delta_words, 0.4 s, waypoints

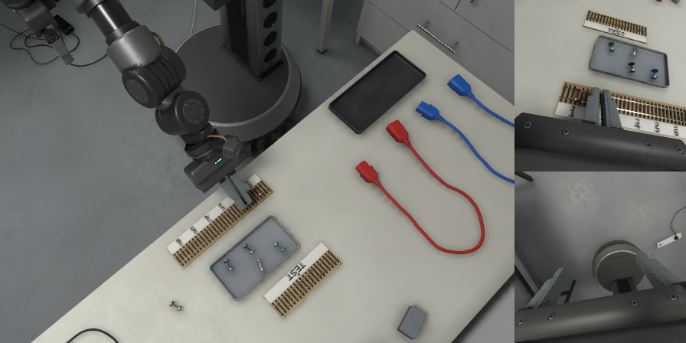R -453 716 601, 0 100 0, -66 0 75, 110. L -50 795 271, 47 71 -53, -74 0 -67, 5. Camera 822, -3 92 38, 100 3 0

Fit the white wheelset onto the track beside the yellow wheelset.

R down 1 L right 10 up 20 near 30 cw 6 open 4
